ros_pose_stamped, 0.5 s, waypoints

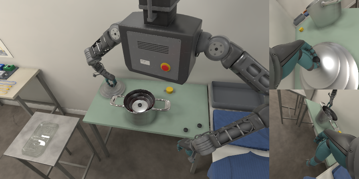R -241 -245 213, -7 -15 -99, 46 87 -17, 79, tips 15 0 124, 21 93 125, 4 94 126, -12 94 122. L 188 568 54, 0 -1 -100, -21 98 -1, 22, tips 21 -28 124, 24 -66 125, 6 -63 125, -10 -43 56. Base. Camera -692 -292 1171, 58 40 -71, 47 -87 -11
right_pose: {position: {x: -0.2409, y: -0.2451, z: 0.2131}, orientation: {x: -0.240, y: -0.967, z: 0.082, w: 0.017}}
right_gripper: {position: 0.0789}
right_thumb: {thumb_x: 0.0150, thumb_y: -0.0002, thumb_z: 0.1243}
right_index: {index_x: 0.0206, index_y: 0.0933, index_z: 0.1255}
right_middle: {middle_x: 0.0044, middle_y: 0.0941, middle_z: 0.1256}
right_ring: {ring_x: -0.0125, ring_y: 0.0943, ring_z: 0.1220}
left_pose: {position: {x: 0.1880, y: 0.5676, z: 0.0545}, orientation: {x: 0.106, y: -0.994, z: 0.004, w: 0.000}}
left_gripper: {position: 0.0222}
left_thumb: {thumb_x: 0.0207, thumb_y: -0.0276, thumb_z: 0.1239}
left_index: {index_x: 0.0238, index_y: -0.0662, index_z: 0.1252}
left_middle: {middle_x: 0.0062, middle_y: -0.0634, middle_z: 0.1248}
left_ring: {ring_x: -0.0099, ring_y: -0.0433, ring_z: 0.0559}
base: {forward: 0.0000, left: 0.0000, turn_left: 0.000}

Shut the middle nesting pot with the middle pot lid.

right_pose: {position: {x: -0.2414, y: -0.2461, z: 0.2134}, orientation: {x: -0.240, y: -0.967, z: 0.083, w: 0.021}}
right_gripper: {position: 0.0786}
right_index: {index_x: 0.0206, index_y: 0.0931, index_z: 0.1254}
right_middle: {middle_x: 0.0043, middle_y: 0.0942, middle_z: 0.1256}
right_ring: {ring_x: -0.0124, ring_y: 0.0945, ring_z: 0.1220}
left_pose: {position: {x: 0.1875, y: 0.5674, z: 0.0514}, orientation: {x: 0.030, y: -1.000, z: 0.007, w: 0.003}}
left_gripper: {position: 0.0073}
left_thumb: {thumb_x: 0.0110, thumb_y: -0.0546, thumb_z: 0.1139}
left_index: {index_x: 0.0218, index_y: -0.0509, index_z: 0.1203}
left_middle: {middle_x: 0.0056, middle_y: -0.0525, middle_z: 0.1198}
left_ring: {ring_x: -0.0099, ring_y: -0.0424, ring_z: 0.0558}
base: {forward: 0.0001, left: -0.0003, turn_left: 0.000}
